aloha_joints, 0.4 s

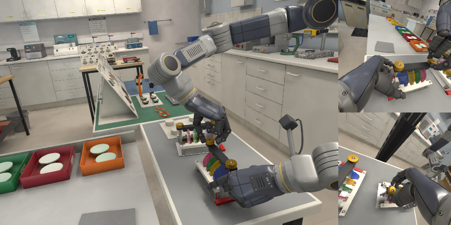R joints 21 79 -94 54 114 -101 -124, 474 -120 964, 0 1 -100, -93 37 1, 25, tips 15 26 124, 24 66 125, 6 66 125, -10 40 63, -21 40 57. L joints 71 14 -95 94 43 -38 28, 475 -6 898, 2 -76 -64, -100 -1 -1, 61, tips 15 4 125, 15 -98 126, 6 -45 63, -11 -43 56, -22 -42 51. Torso joints 657. Base. Camera 712 428 1274, -21 -91 -35, -96 25 -8
[1.246, 0.242, -1.651, 1.636, 0.746, -0.668, 0.495, 0.64, 0.015, 0.004, 0.125, 0.015, -0.098, 0.126, 0.006, -0.045, 0.063, -0.011, -0.043, 0.056, -0.022, -0.042, 0.051, 0.361, 1.372, -1.635, 0.938, 1.990, -1.766, -2.161, 0.26, 0.015, 0.026, 0.124, 0.024, 0.066, 0.125, 0.006, 0.066, 0.125, -0.010, 0.040, 0.063, -0.021, 0.040, 0.057, 0.657, 0.000, 0.000, 0.000]

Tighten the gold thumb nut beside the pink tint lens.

[1.229, 0.247, -1.638, 1.630, 0.754, -0.673, 0.495, 0.48, 0.015, -0.031, 0.125, 0.016, -0.061, 0.127, 0.006, -0.045, 0.063, -0.011, -0.043, 0.056, -0.022, -0.042, 0.050, 0.355, 1.375, -1.635, 0.926, 1.989, -1.769, -2.157, 0.20, 0.015, 0.029, 0.123, 0.024, 0.062, 0.125, 0.006, 0.063, 0.125, -0.010, 0.041, 0.066, -0.021, 0.039, 0.060, 0.657, 0.000, 0.000, 0.000]
